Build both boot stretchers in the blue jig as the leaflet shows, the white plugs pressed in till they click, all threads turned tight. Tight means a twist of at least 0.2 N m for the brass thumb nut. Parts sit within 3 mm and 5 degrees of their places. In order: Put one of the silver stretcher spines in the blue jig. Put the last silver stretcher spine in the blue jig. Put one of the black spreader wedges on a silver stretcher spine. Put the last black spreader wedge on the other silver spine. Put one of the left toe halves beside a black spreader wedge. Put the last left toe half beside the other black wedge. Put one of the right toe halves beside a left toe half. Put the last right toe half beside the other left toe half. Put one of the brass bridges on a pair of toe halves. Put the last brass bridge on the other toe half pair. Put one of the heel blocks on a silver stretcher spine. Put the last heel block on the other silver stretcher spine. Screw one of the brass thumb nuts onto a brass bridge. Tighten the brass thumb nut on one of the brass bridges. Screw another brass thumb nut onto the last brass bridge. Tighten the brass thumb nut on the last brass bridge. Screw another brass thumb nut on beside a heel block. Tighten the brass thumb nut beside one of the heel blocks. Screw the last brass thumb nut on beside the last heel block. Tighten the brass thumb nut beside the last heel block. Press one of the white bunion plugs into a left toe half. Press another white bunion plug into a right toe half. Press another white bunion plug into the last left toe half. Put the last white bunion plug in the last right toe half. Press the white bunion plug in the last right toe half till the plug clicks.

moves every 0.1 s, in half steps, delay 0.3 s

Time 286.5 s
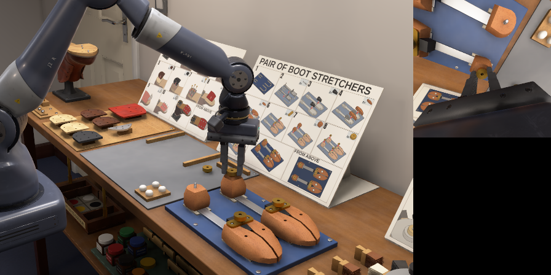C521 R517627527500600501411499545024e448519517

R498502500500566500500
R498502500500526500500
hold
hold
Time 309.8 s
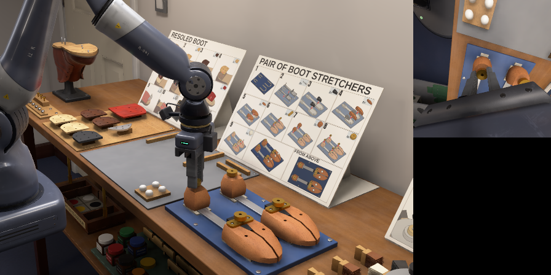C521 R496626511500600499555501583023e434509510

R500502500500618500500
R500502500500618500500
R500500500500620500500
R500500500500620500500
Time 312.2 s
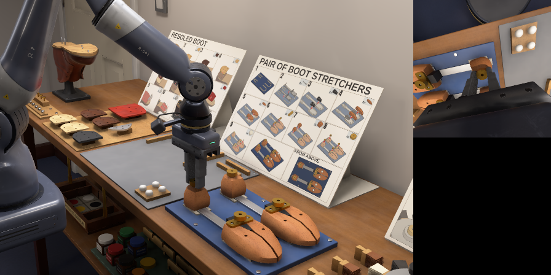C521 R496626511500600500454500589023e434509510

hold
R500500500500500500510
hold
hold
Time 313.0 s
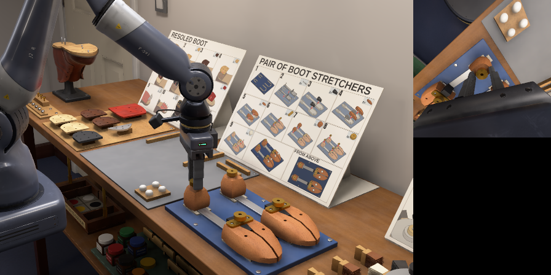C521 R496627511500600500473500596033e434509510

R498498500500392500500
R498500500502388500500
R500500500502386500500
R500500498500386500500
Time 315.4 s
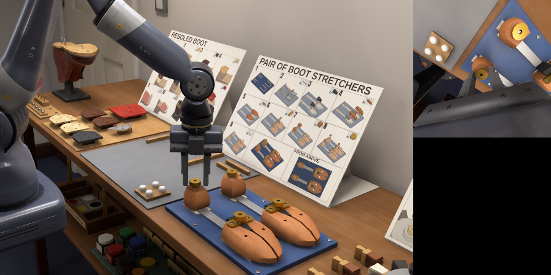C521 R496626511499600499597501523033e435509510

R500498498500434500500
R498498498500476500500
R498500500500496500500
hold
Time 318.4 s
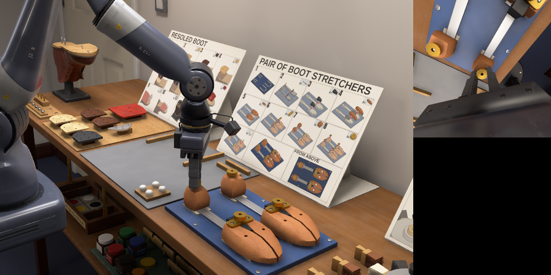C521 R496626511498600500456500410023e435509510

R500500500500614500500
R500500500500612500500
R500500500500614500500
R500500500500614500500
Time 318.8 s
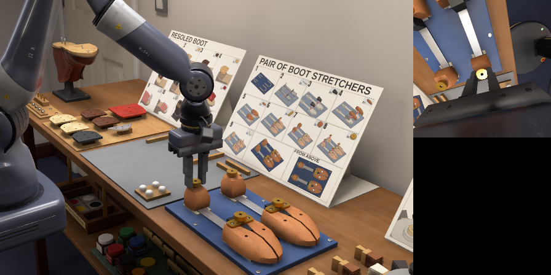C521 R496626511499600501404499473023e435509510

R500500500500612500500
R500500500500614500500
R498500500500612500500
R498500500500614500500
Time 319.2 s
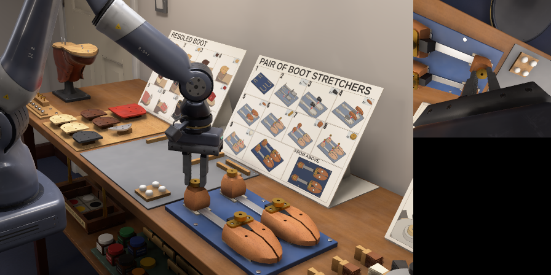C521 R496626511500600501411499546023e434509510

R498500500500590500500
R498500500500544500500
hold
hold
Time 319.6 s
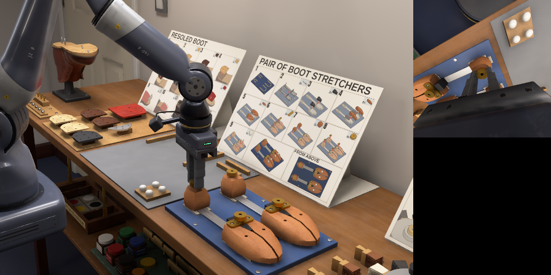C521 R496626511500600500468500595023e434509510

R498500500500500500510
hold
hold
R500500500
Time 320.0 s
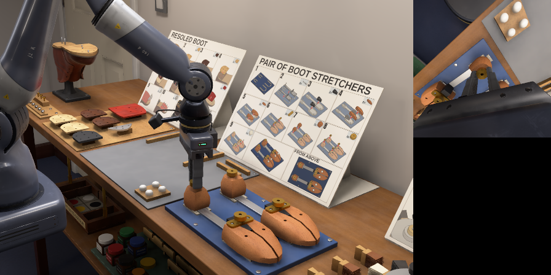C521 R496627511500600500473500596031e434509510

R500500500500492500500
R500498500500452500500
R500498500500410500500
R500498500500390500500
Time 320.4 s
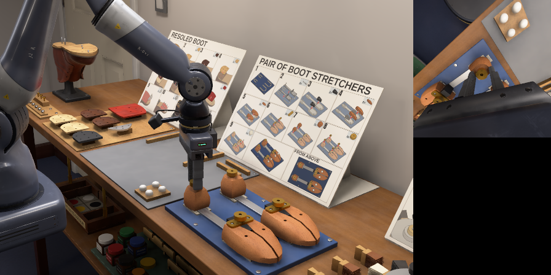C521 R496627511500600500467500594033e434509510

R500500500500390500500
R498500498500388500500
R498500498500386500500
R500498500500386500500
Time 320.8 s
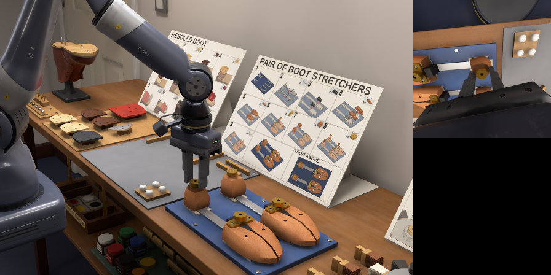C521 R496627511500600501409500542033e434509510

R500498500500388500500
R498500500500388500500
R498500500500388500500
R500498500500384500500
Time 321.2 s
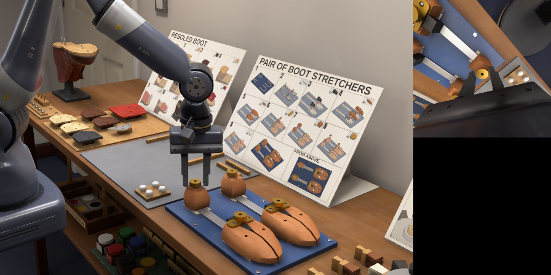C521 R496626511499600501408500460033e434509510

R500498500500384500500
R500500498500388500500
R500500498500388500500
R500498500500388500500
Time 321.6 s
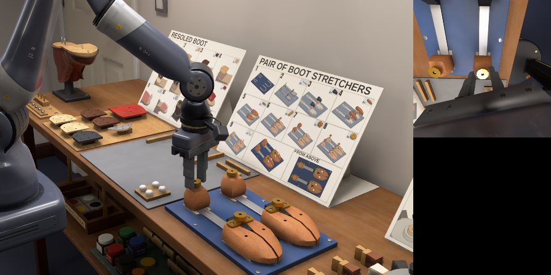C521 R496626511499600501460500408033e435509510

R498498500500386500500
R498500500500386500500
R498500500500388500500
R500498500500386500500
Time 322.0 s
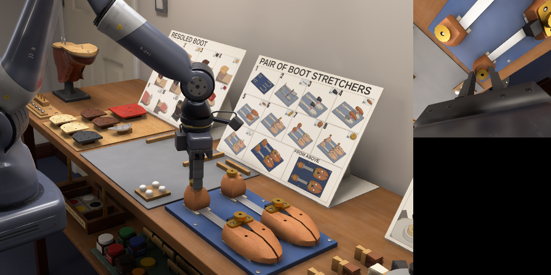C521 R496626511499600500542501409033e435509510

R500498500500388500500
R500500500500386500500
R500500498500386500500
R498498498500386500500
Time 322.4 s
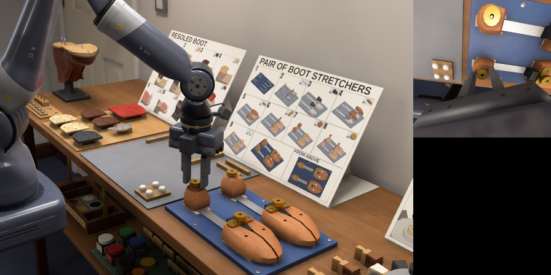C521 R496626511499600500598501481033e435509510

R498498500500388500500
R500500500500388500500
R500500500500394500500
R500498498500432500500
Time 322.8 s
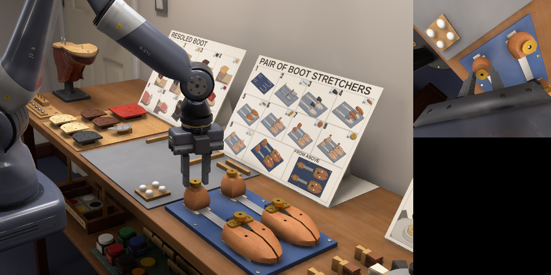C521 R496626511499600499585501552033e434509510

hold
hold
hold
R498500500500500500467
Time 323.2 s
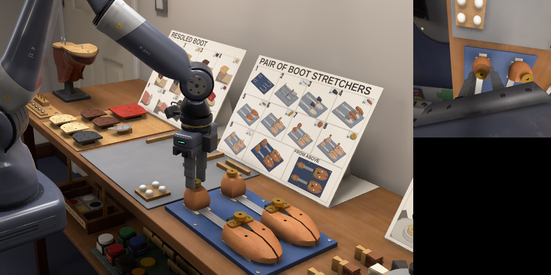C521 R496626511499600499549501587033e434509510

hold
hold
hold
R500500500500526500500
R500500500500570500500
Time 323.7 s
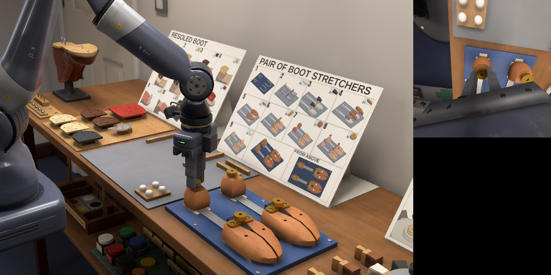C521 R496626511499600499549501587023e434509510

R500500500500602500500
R500500500500612500500
R500500500500612500500
R500500500500614500500
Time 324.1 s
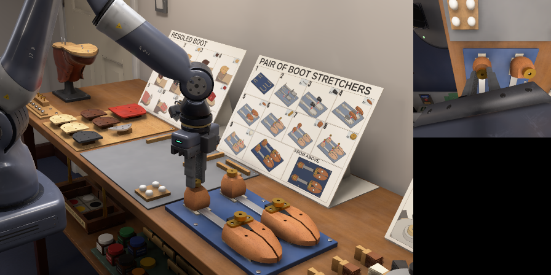C521 R496626511499600499575501566023e434509510

R500500500500612500500
R500500500500614500500
R498500500500614500500
R498500500500612500500
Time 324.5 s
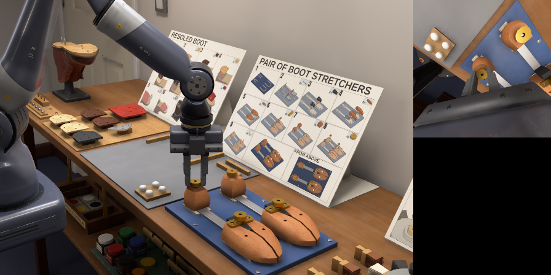C521 R496626511499600499599501488023e435509510

R498500500500614500500
R498500500500614500500
R498500500502616500500
R498500500502614500500
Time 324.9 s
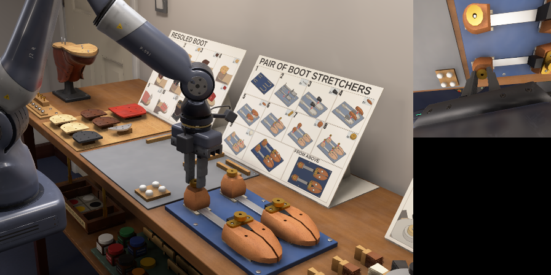C521 R496626511499600500557500418023e435509510

R498502500500612500500
R498502502500612500500
R498502502500614500500
R498502502500614500500
